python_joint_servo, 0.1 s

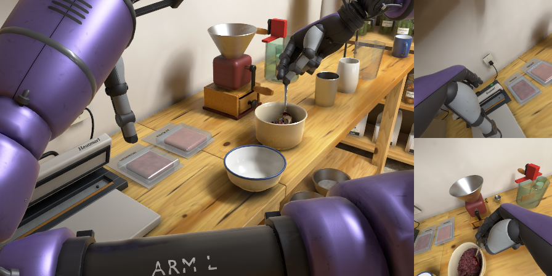R joints 108 79 -96 137 -108 56 -67, 633 -300 171, 11 72 -68, 85 -42 -30, 0, tips 27 72 216, 41 88 218, 12 89 218, -18 75 98, -39 73 89. L joints 91 52 -60 117 67 -97 57, 736 333 248, 0 0 -100, -100 0 0, 168, tips 26 19 216, 37 -182 218, 7 -183 219, -22 -184 213, -49 -181 180. Torso joints 398. Camera 86 727 613, 57 -65 -50, -77 -64 -3
right.servo_j([1.877, 1.383, -1.673, 2.399, -1.891, 0.977, -1.169])
right.gripper.move(0.000)
right.move_thumb(0.027, 0.072, 0.216)
right.move_index(0.041, 0.088, 0.218)
right.move_middle(0.012, 0.089, 0.218)
right.move_ring(-0.018, 0.075, 0.098)
right.move_little(-0.039, 0.073, 0.089)
left.servo_j([1.588, 0.903, -1.050, 2.045, 1.161, -1.697, 1.002])
left.gripper.move(0.168)
left.move_thumb(0.026, 0.019, 0.216)
left.move_index(0.037, -0.182, 0.218)
left.move_middle(0.007, -0.183, 0.219)
left.move_ring(-0.022, -0.184, 0.213)
left.move_little(-0.049, -0.181, 0.180)
torso.move(0.398)

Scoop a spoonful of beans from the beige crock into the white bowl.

right.servo_j([1.865, 1.381, -1.677, 2.402, -1.906, 0.970, -1.149])
right.move_thumb(0.024, 0.090, 0.209)
right.move_index(0.039, 0.081, 0.215)
right.move_middle(0.010, 0.078, 0.213)
right.move_little(-0.038, 0.073, 0.089)
